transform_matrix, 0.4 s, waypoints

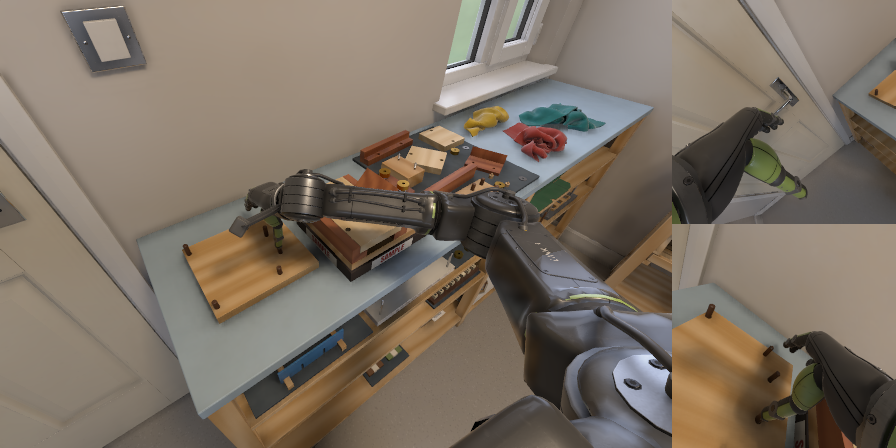R 592 -116 60, 27 5 -96, 95 18 27, 96, tips 16 -10 122, 24 106 124, 7 106 125, -10 40 66, -21 39 59. L 477 329 319, 0 0 -100, -100 0 0, 96, tips 15 12 123, 21 -106 124, 4 -106 125, -13 -107 122, -28 -104 102. Base. Camera 92 -36 513, 65 -33 -68, -45 -89 0
right matrix: -0.188 0.946 0.266 0.592 0.982 0.182 0.047 -0.116 -0.004 0.270 -0.963 0.060; gripper: 0.096; thumb: 0.016 -0.010 0.122; index: 0.024 0.106 0.124; middle: 0.007 0.106 0.125; ring: -0.010 0.040 0.066; little: -0.021 0.039 0.059
left matrix: 0.000 -1.000 0.002 0.477 -1.000 0.000 0.000 0.329 0.000 -0.002 -1.000 0.319; gripper: 0.096; thumb: 0.015 0.012 0.123; index: 0.021 -0.106 0.124; middle: 0.004 -0.106 0.125; ring: -0.013 -0.107 0.122; little: -0.028 -0.104 0.102
base: 0.000 0.000 0.000

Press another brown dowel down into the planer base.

right matrix: -0.180 0.941 0.288 0.592 0.984 0.175 0.045 -0.118 -0.008 0.291 -0.957 0.055; thumb: 0.015 -0.008 0.123; middle: 0.007 0.107 0.125
left matrix: 0.000 -1.000 0.000 0.480 -1.000 0.000 0.001 0.328 -0.001 0.000 -1.000 0.318
